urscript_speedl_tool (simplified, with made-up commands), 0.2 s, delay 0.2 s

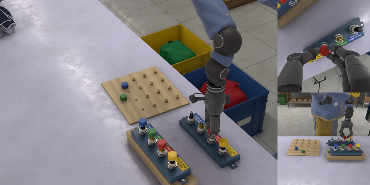R 213 1129 1196, 1 100 0, 8 0 100, 18, tips 0 -22 176, 15 20 177, -15 18 178. Base. Camera 2124, -3 62 78, 100 4 0

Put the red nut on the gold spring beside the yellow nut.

speedl(in_tool([0.005, -0.002, 0.003, 0.00, 0.01, 1.83]), a=5)
rq_move(249)
set_thumb([0.000, 0.000, 0.000])
set_index([0.000, 0.000, 0.000])
set_middle([0.000, 0.000, 0.000])
set_base([0.000, 0.000, 0.00])
